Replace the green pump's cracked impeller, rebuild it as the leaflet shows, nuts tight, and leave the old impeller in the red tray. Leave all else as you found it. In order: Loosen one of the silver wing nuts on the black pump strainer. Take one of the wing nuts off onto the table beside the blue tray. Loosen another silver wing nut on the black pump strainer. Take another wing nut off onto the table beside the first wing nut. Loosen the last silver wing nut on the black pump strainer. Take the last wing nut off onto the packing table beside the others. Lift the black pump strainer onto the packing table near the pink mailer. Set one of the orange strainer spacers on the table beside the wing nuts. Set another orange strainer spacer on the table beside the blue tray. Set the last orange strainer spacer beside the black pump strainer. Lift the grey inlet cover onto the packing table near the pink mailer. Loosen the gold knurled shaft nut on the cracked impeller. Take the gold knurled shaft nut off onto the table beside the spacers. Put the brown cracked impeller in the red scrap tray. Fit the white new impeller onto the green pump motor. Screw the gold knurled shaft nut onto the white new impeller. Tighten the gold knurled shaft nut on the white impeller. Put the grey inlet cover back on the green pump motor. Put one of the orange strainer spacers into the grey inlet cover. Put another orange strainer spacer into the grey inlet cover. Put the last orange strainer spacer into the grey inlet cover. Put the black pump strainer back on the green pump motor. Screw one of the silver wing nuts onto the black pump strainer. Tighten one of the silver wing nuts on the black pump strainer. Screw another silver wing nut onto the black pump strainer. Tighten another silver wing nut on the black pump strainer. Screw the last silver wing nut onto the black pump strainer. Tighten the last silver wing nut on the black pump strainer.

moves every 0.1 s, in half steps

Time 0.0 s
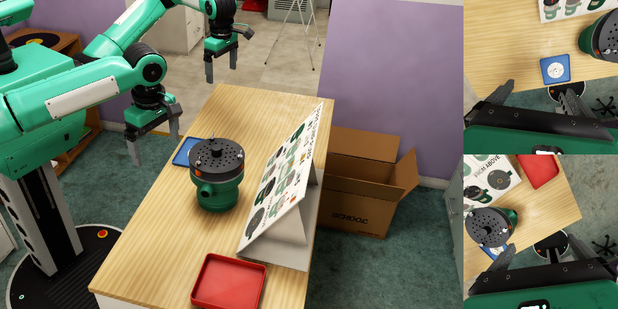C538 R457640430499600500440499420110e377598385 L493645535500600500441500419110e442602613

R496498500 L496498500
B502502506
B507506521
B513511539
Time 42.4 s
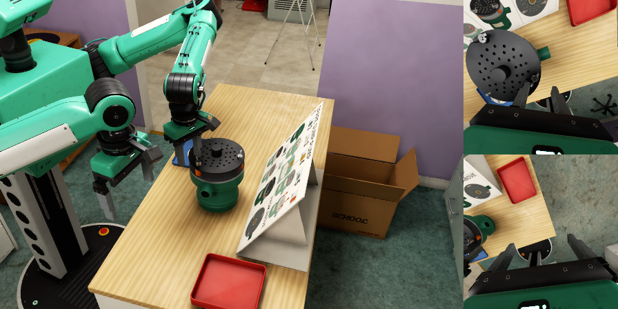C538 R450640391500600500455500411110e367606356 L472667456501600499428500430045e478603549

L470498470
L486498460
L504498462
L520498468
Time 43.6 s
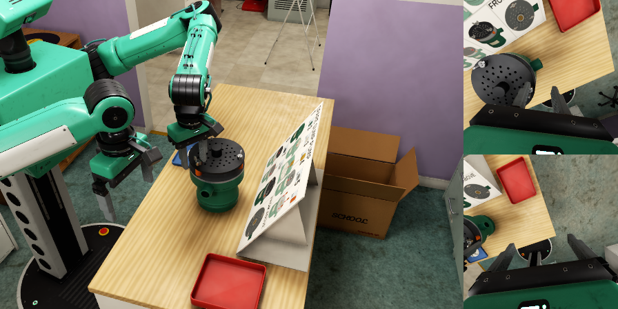C538 R450640391500600500455500411110e367606356 L478663450500600500414500448045e478604542

L512500560500568500500
L504500528500528500500
hold
hold
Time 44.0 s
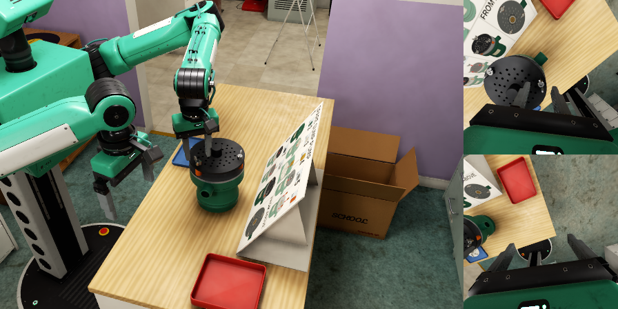C538 R450640391500600500455500411110e367606356 L479664456500600499405500468045e479606549

hold
hold
hold
L500498504
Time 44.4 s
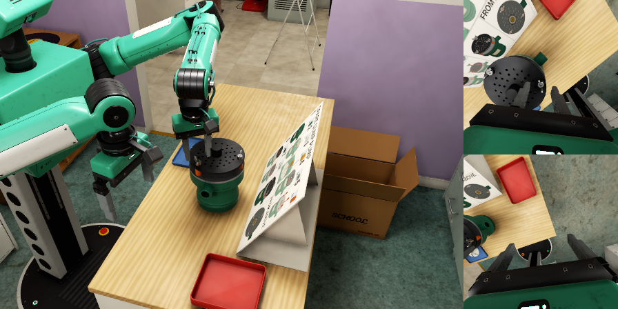C538 R450640391500600500455500411110e367606356 L479664456500600500405500468045e479606549

hold
hold
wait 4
L496504502500544500500
L496508502502588500500e510526496
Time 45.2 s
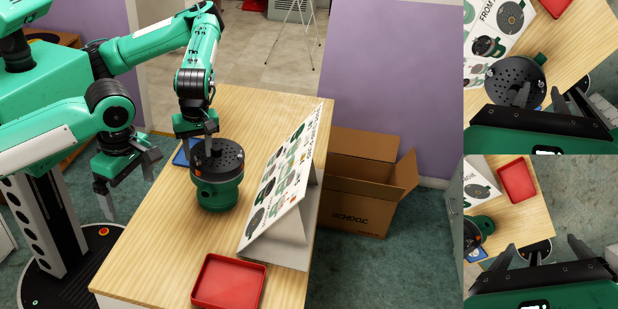C538 R450640391500600500455500411110e367606356 L479664456500600499402500478045e480607549

L498510502502608502500e512532496
L498510502500608502500e510528496
L498510502500608500500e510530498
L498508502500610500500e510530496
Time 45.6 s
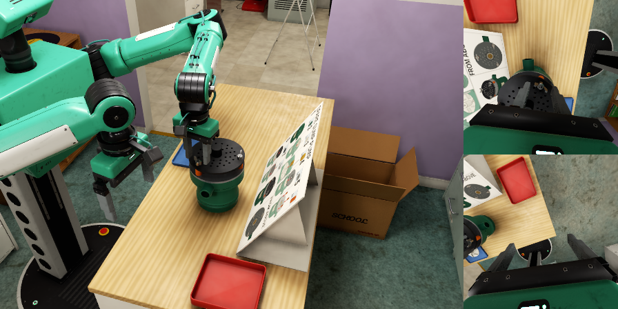C538 R450640391500600500455500411110e367606356 L479666456500600500415500553045e482613549

L498508502500608500500e510530496
L498508502500608500500e508526496
L498508502500610500500e508528496
L496506502500610500500e508528496
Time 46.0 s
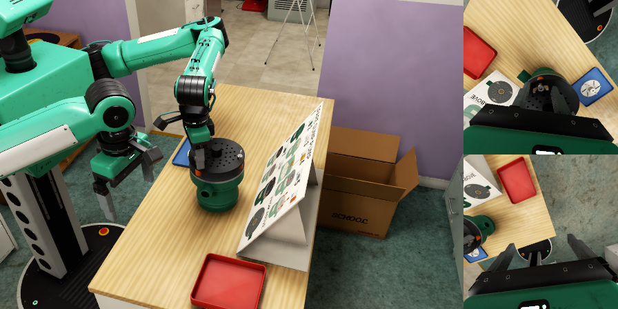C538 R450640391500600500455500411110e367606356 L479668456500600500478500597045e484618548

L498506502500610500500
L498504502500608500500e506524496
L498504502500608500500
L498502502500602500460e502512496
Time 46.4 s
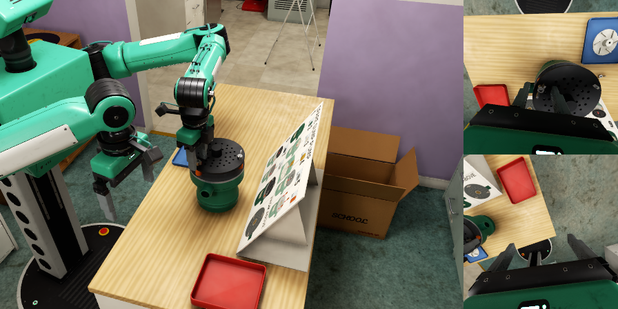C538 R450640391500600500455500411110e367606356 L479670456500600500553500585045e485623548

L498500502500566500460
L498498502500524500470
L498498502500504500500
hold
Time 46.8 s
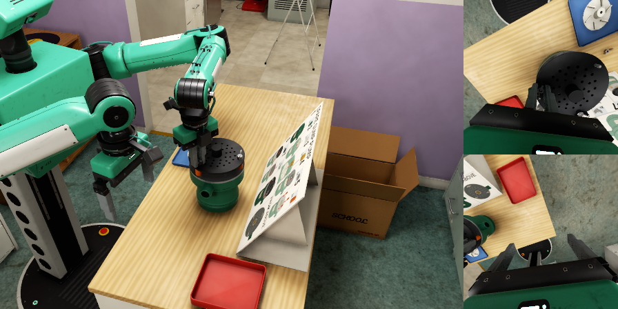C538 R450640391500600500455500411110e367606356 L479670456500600500576500565014e485623548

hold
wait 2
L498498502500454500500
L498498502500410500500
L498496502500388500500e496484498
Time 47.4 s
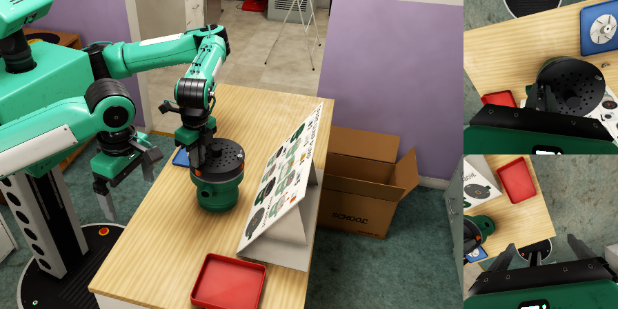C538 R450640391500600500455500411110e367606356 L479670456500600500552500586014e485623548

L498496502500388500500
L498496502500388498500e496482498
L498496502500388498500
L498496502500388498500e494478498
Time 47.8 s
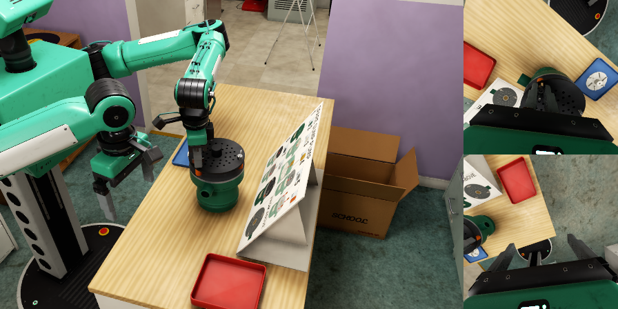C538 R450640391500600500455500410110e367606356 L479670456500600500474500597014e484619548

L498494502500386500500
L498494502500386498500e494480498
L498494502500386498500e492476498
L498494504500388498500
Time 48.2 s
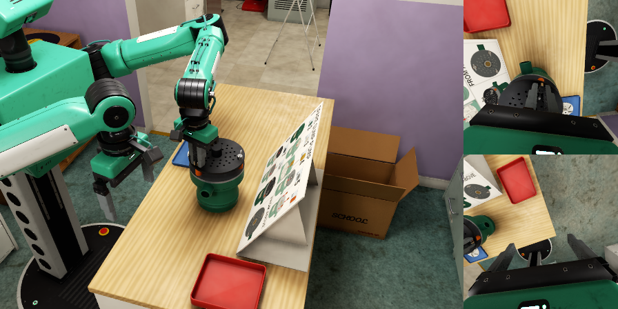C538 R450640391500600500455500411110e367606356 L479670456500600500412500547014e483614549

L498492504500386498500e492476498
L498492504500386498500e492476498
L498496502498394500500e492478496
L498500502498434500500
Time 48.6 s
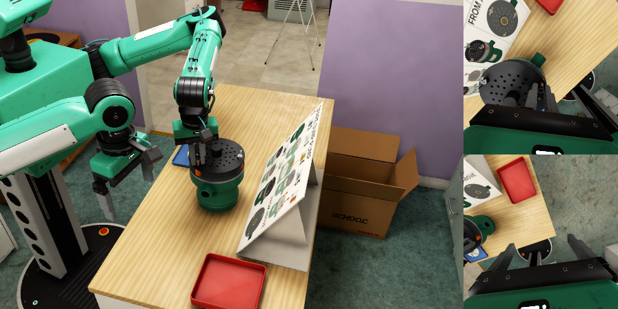C538 R450640391500600500455500411110e367606356 L479669456500600500405500470014e481609549

L498498502500474500500
hold
hold
L498482504
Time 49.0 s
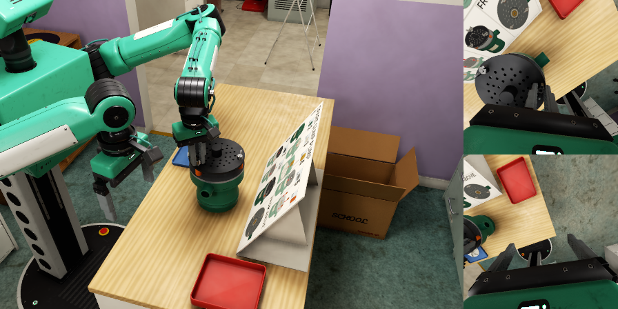C538 R450640391500600500455500411110e367606356 L479669456500600500409500459014e480608548

L500466504
L502452510
L506452522
L516466544500502500500
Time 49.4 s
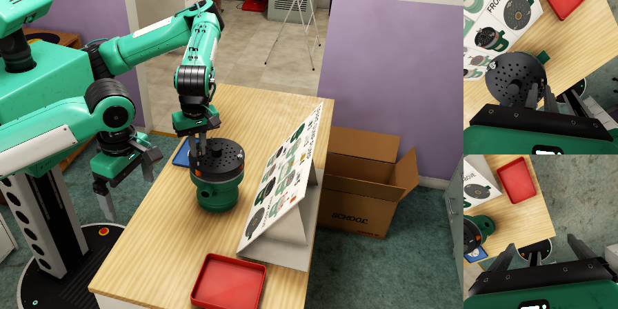C538 R450640391500600500455500410110e367606356 L480661458500600500409500460014e479605551

L528484568500504500500e500504560
L540498594500508500500e498510584
L547502610500510500500e497518598
L549504620500512500500e493526604
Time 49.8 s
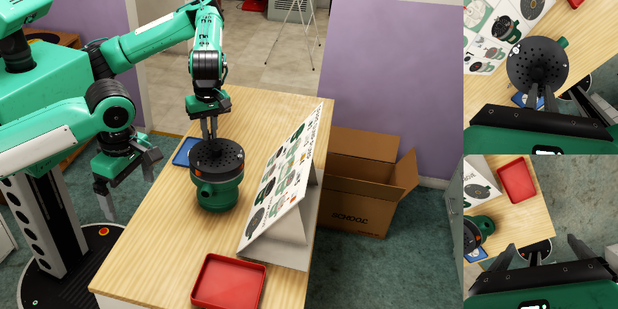C538 R450640391500600500455500410110e367606356 L487660475500600500407500464014e479607568

L551506624502514500500e489532604
L551516622502514500500e485538600
L549528616502514500500e480540592
L545552606502516502500e480544582
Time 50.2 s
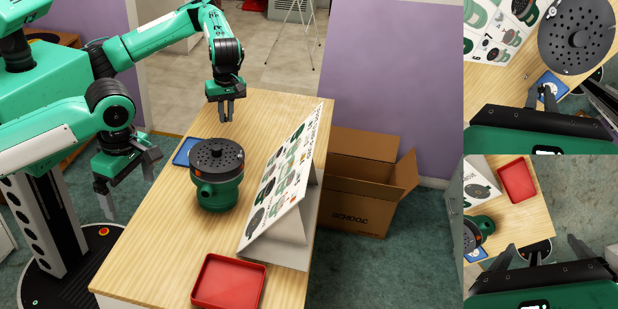C538 R450640391500600500455500411110e367606356 L499663500500600500403500474014e476614590

L538574594500516500500
L532594578500516500500
L526606566500514500500
L522610558502514500500e490548536
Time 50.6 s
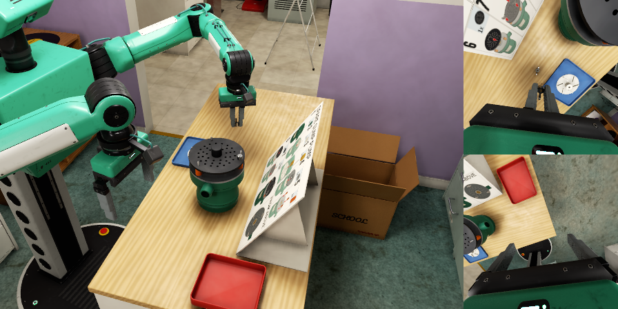C538 R450640391500600500455500411110e367606356 L506682517499600499401499485014e472626603

L522612556500512498500e490542528
L520608550500510498500e490538526
L516604544500508500500
L510584530500506500500
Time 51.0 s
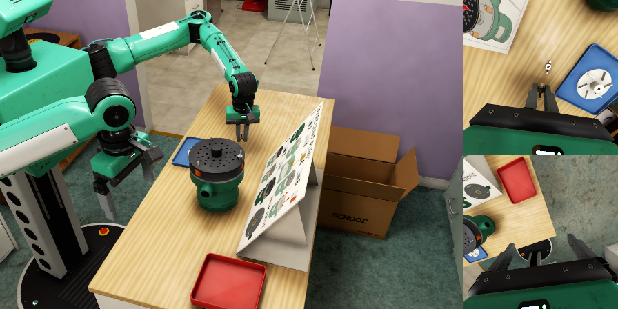C538 R450640391500600500455500411110e367606356 L511705527499600500400499493014e470634609

L504562516
L500538506
L498524500
hold
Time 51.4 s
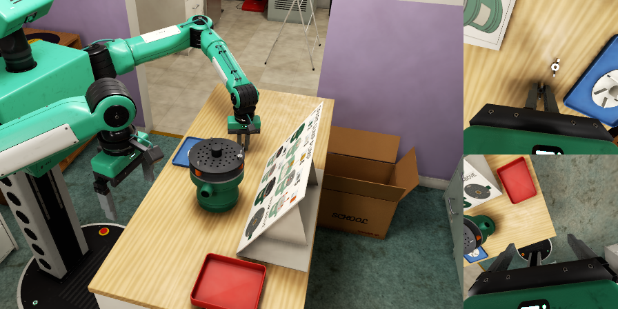C538 R450640391500600500455500411110e367606356 L512715530499600500400499494014e470638610

hold
L498502500
hold
L498498500
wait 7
L498498500500500500526
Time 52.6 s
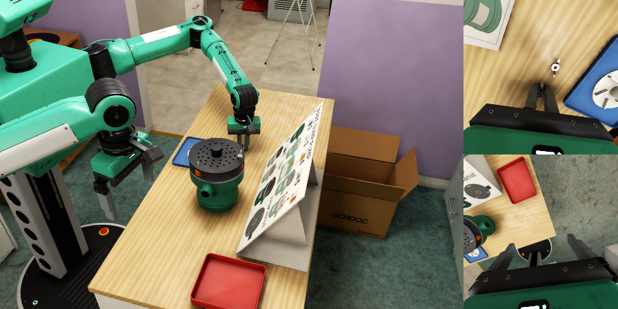C538 R450640391500600500455500411110e367606356 L512715530500600500400500494014e470638610

hold
hold
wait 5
L498496498
hold
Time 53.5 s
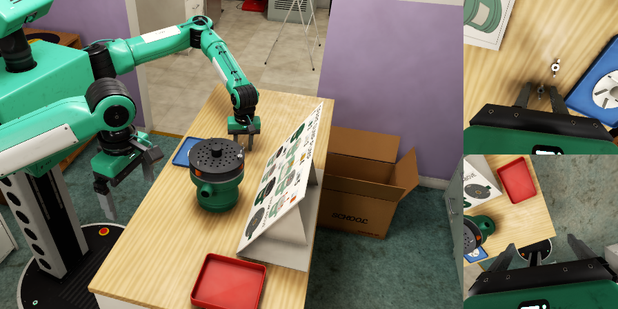C538 R450640391500600500455500411110e367606356 L512715530499600500400499494040e470638610

L496498498
hold
hold
L498494500
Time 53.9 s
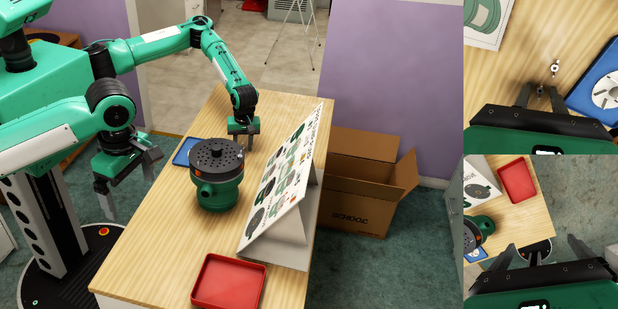C538 R450640391500600500455500411110e367606356 L512715529499600500400499494040e470638609

L498476498
L498452494
L498420484500502498500
L496396470500504498500
